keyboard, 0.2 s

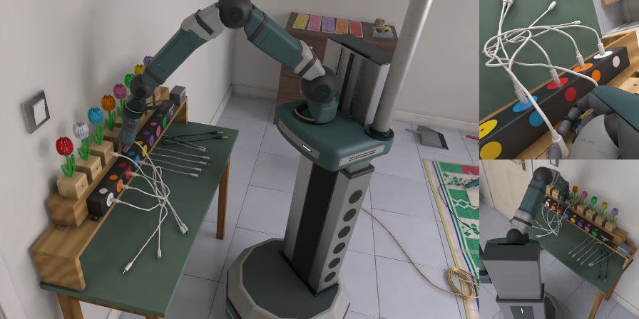R -328 795 1155, -34 73 59, -17 57 -81, 10, tips 18 29 106, 18 63 108, 6 44 64. Base. Camera 1040, 4 59 81, 100 -7 0

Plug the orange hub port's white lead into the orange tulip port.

> z15 thumb 0 2 1 index 0 -1 0 middle 0 1 2
